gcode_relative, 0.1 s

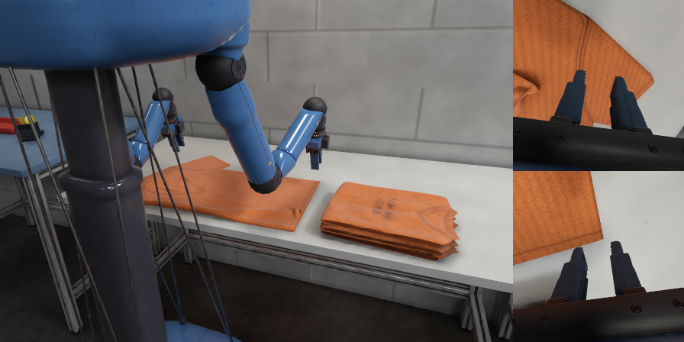R 552 -334 85, 23 0 -97, 97 0 23, 30. L 518 235 104, 28 1 -96, 96 0 28, 32. Base. Camera -681 -615 599, 85 36 -40, 38 -93 -3

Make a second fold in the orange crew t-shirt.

T1 G91 G1 X0.2 Y0.0 Z-2.1 A-0.1 B0.6 C0.0 S30.4
T2 G91 G1 X7.1 Y-3.0 Z-1.1 A0.0 B0.8 C0.0 S31.9
